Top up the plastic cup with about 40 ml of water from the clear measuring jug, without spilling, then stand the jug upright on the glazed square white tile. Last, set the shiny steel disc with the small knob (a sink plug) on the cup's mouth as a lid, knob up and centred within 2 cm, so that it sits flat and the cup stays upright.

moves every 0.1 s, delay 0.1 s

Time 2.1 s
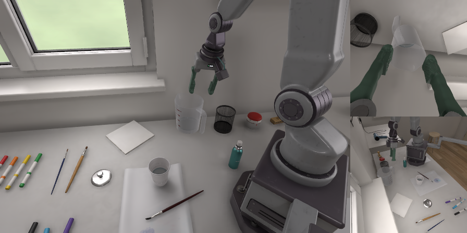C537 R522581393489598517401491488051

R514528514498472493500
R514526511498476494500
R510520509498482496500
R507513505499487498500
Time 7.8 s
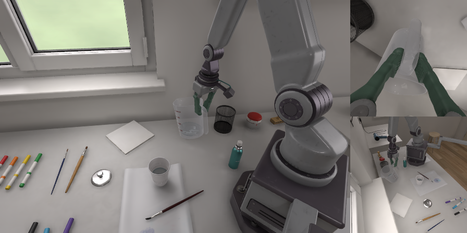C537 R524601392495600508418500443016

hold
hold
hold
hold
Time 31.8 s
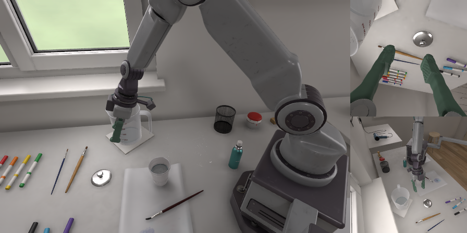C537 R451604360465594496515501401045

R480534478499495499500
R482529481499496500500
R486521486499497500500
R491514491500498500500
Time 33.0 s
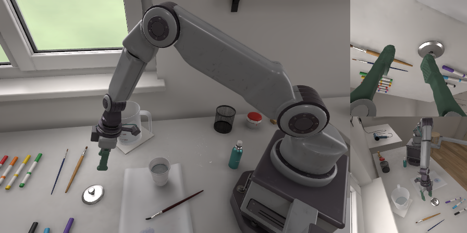C537 R441620349467594492523500403045

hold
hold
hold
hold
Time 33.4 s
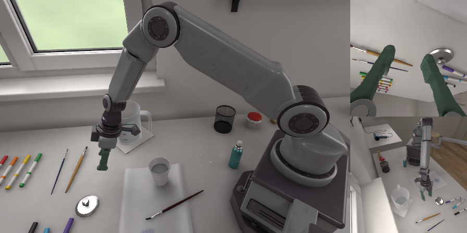C537 R441620349467594492523500403045

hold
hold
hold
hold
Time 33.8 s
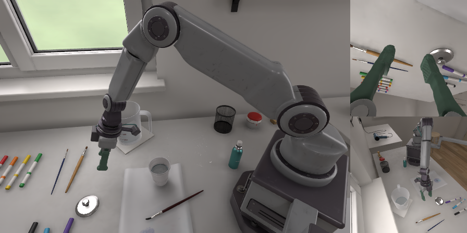C537 R441620349467594492523500403045

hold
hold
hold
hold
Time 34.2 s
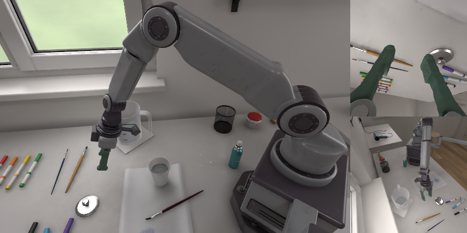C537 R441620349467594492523500403045

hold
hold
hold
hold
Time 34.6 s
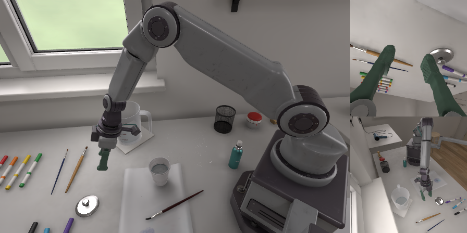C537 R441620349467594492523500403045

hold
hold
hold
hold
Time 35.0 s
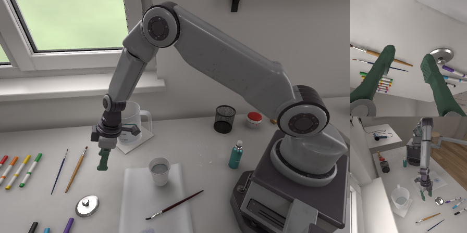C537 R441620349467594492523500403045

hold
R499500495500499500500
R498501489
R497501480500498500500
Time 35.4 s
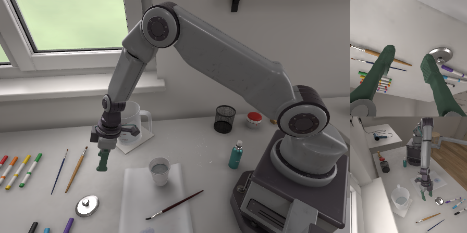C537 R441620347467594492524500403045

R496502471500497500500
R494503463500496501500
R493504460500496501500
R493508464499496500500
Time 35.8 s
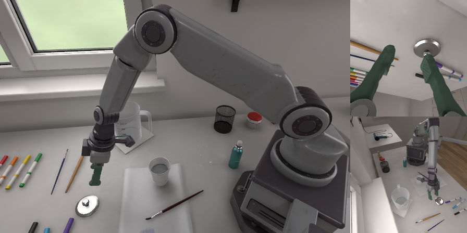C537 R439621334467594490529500404045

R492513472499497500500
R491518481
R491521489
R493519495
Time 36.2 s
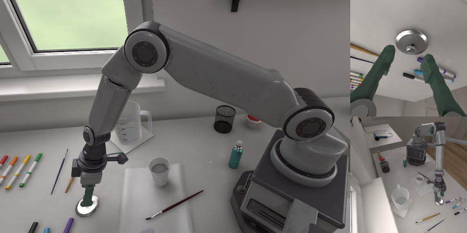C537 R435628323467594489532500405045

R494516498
R495511499
R497506499
R499502500
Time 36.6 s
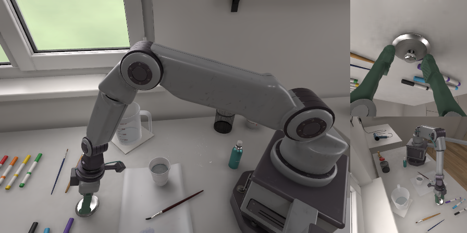C537 R433634322467594489532500405045

hold
hold
R500500500500500500460
R500500500500500500460
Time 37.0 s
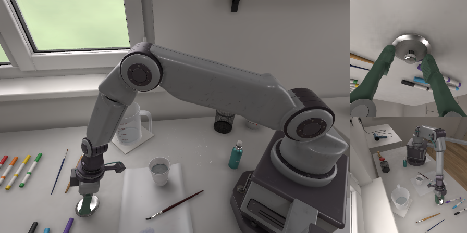C537 R433634322467594489532500405045

R500500500500500500460
R500500500500500500472
hold
hold
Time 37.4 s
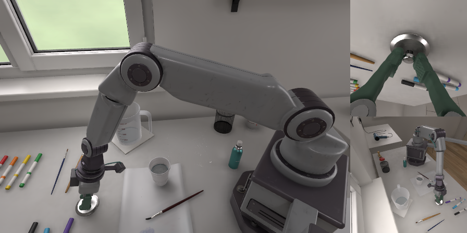C537 R433634322467594489532500405019

hold
hold
hold
hold
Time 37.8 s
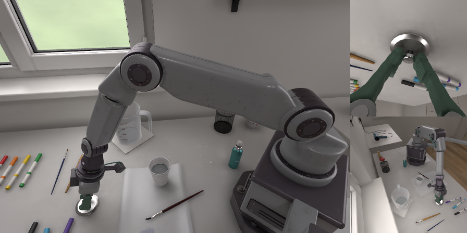C537 R433634322467594489532500405019

hold
hold
hold
R500496500
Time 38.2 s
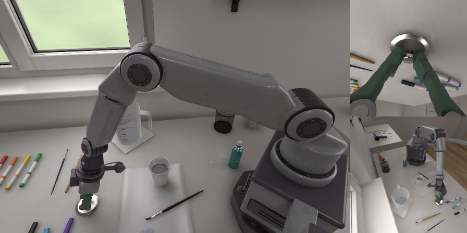C537 R433634322467594489532500405019

R501490500
R503482501500499500500
R506476503500498500500
R514471506500496500500
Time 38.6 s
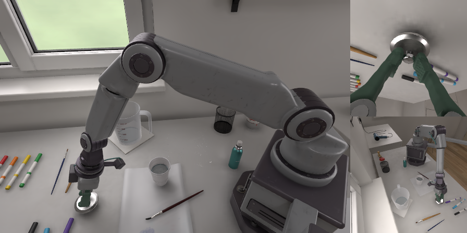C537 R434628322467594488533500406019

R522469509500494500500
R531470513500492499500
R537472515500490499500
R541476516500489500500
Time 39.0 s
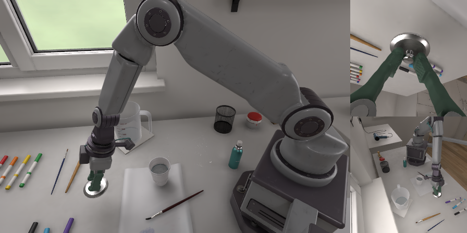C537 R445615327468594485542500409019

R543480518501489500500
R545485518501488499500
R546489518500488499500
R546494518500488499500
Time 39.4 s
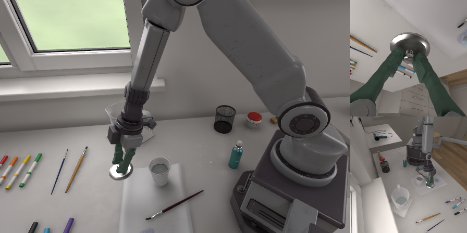C537 R463607335471594481557501418019

R545497518500488499500
R540500516500489499500
R534502514500491499500
R525503510500494499500
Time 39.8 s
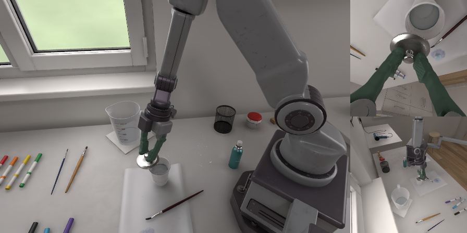C537 R481606342475594476569500428019

R515502506500496500500
R507501503
hold
hold
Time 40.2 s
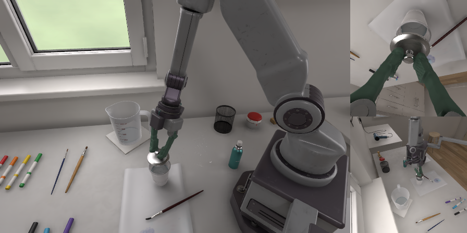C537 R487606344476594475573500431019

hold
hold
hold
hold
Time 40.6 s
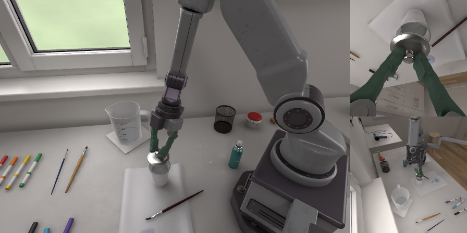C537 R487606344476594475573500431019

hold
hold
hold
hold
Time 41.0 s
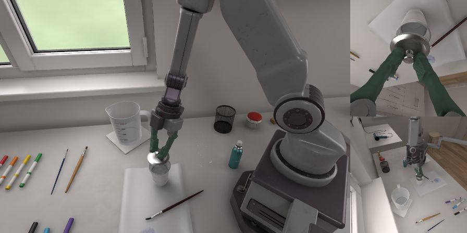C537 R487606344476594475573500431019

hold
hold
hold
hold
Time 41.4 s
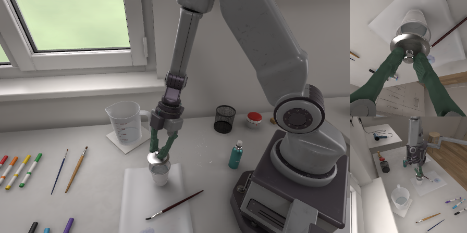C537 R487606344476594475573500431019

hold
hold
hold
hold
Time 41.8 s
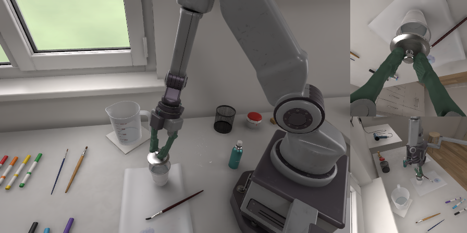C537 R487606344476594475573500431019

hold
hold
hold
hold
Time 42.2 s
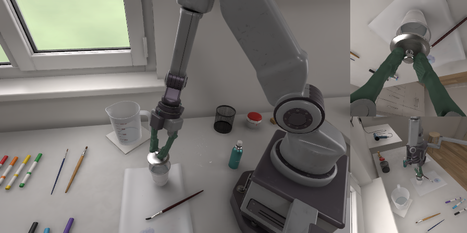C537 R487606344476594475573500431019

hold
hold
hold
hold
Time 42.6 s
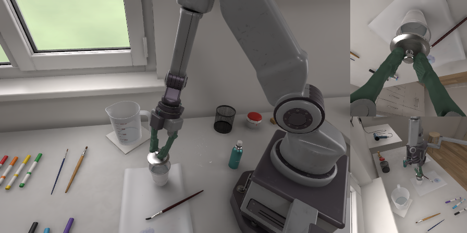C537 R487606344476594475573500431019

hold
hold
hold
R500502499
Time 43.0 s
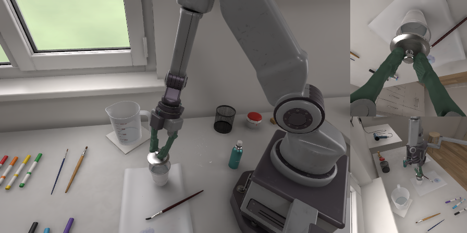C537 R487606344476594475573500431019

R501505499501500499500
R501508499
R501511499
R501512498
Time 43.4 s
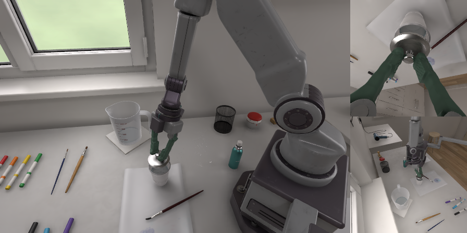C537 R487609344477594475573500431019

R501512498
R500510499
R500507500
R500504500
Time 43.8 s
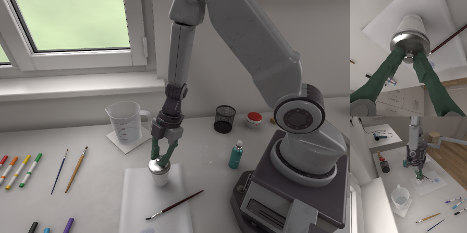C537 R487614344477594475573500431019

hold
R501501500
hold
hold
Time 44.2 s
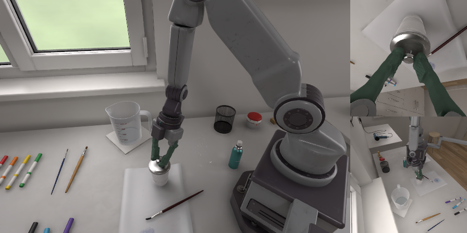C537 R487614344476594475573500431019

R500501500
hold
hold
R500501500500500500526
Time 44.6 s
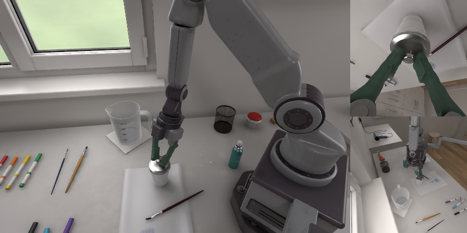C537 R487614344476594475573500431019

hold
hold
hold
hold
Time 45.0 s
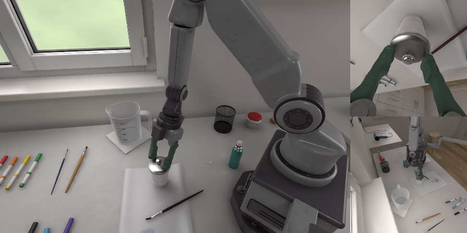C537 R487614344476594475573500431045

R501498501
R502494502
R503487503
R504479505
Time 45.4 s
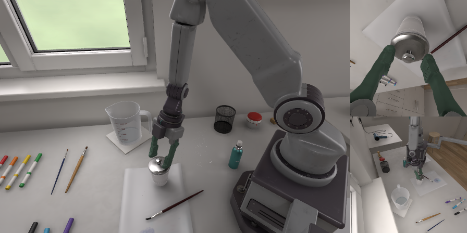C537 R488613344477594475573500431045

R506473507
R507469508
R508469508
R507472507
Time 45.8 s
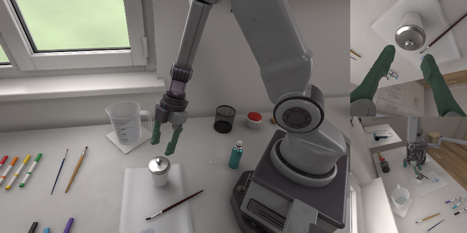C537 R490600347476594476573500431045

R506479505
R504487504
R502493502
hold
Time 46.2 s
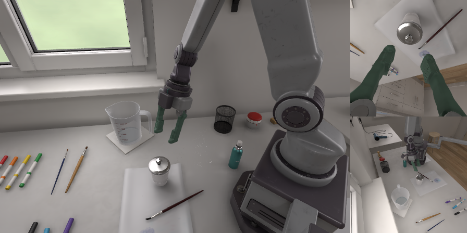C537 R493592349477594476573500431045

hold
hold
hold
hold
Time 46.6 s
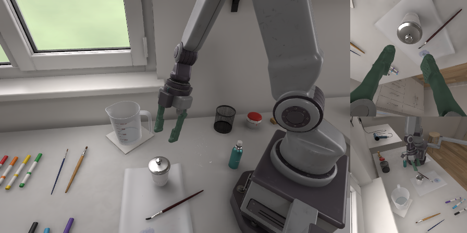C537 R493592349477594476573500431045

hold
hold
hold
hold
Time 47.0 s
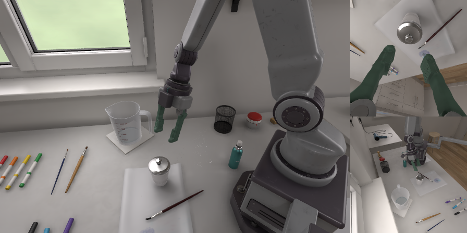C537 R493592349477594476573500431045

hold
hold
hold
hold
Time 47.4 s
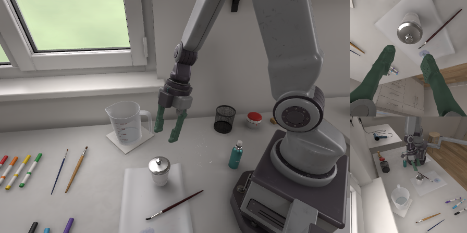C537 R493592349477594476573500431045

hold
hold
hold
hold
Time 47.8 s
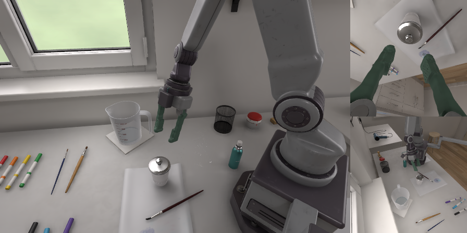C537 R493592349477594476573500431045

hold
hold
hold
hold
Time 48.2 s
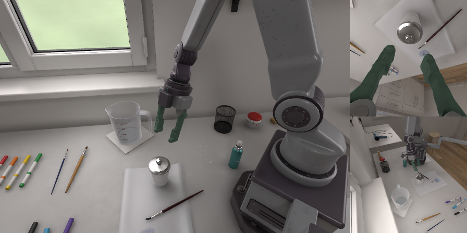C537 R493592349477594476573500431045

hold
hold
hold
hold
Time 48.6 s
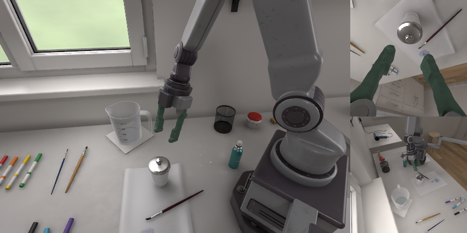C537 R493592349477594476573500431045

hold
hold
hold
hold
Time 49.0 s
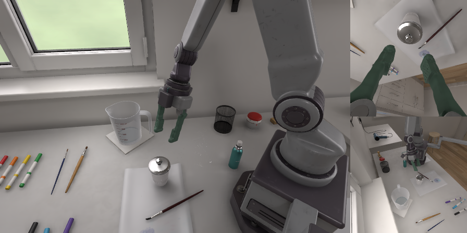C537 R493592349477594476573500431045

hold
hold
hold
hold
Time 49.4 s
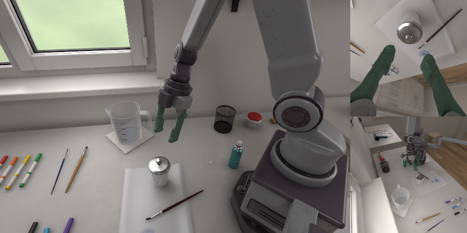C537 R493592349477594476573500431045

hold
hold
hold
hold
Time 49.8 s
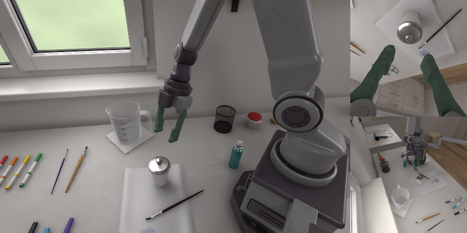C537 R493592349477594476573500431045

hold
hold
hold
hold
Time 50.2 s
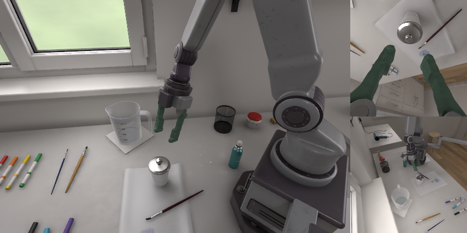C537 R493592349477594476573500431045

hold
hold
hold
hold
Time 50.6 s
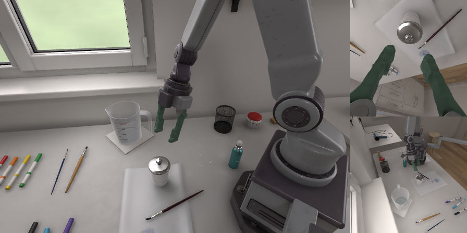C537 R493592349477594476573500431045

hold
hold
hold
hold
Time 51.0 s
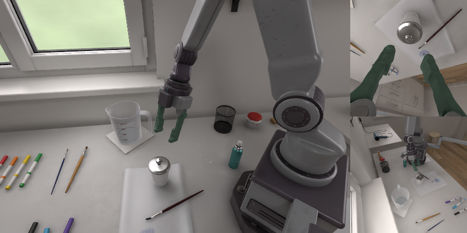C537 R493592349477594476573500431045

hold
hold
hold
hold
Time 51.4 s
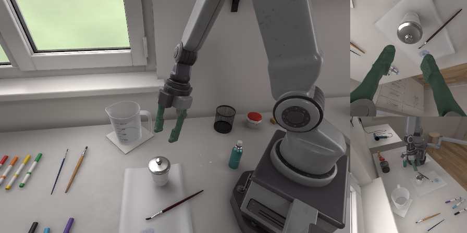C537 R493592349477594476573500431045

hold
hold
hold
hold
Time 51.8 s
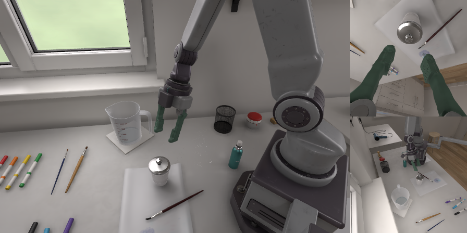C537 R493592349477594476573500431045

done
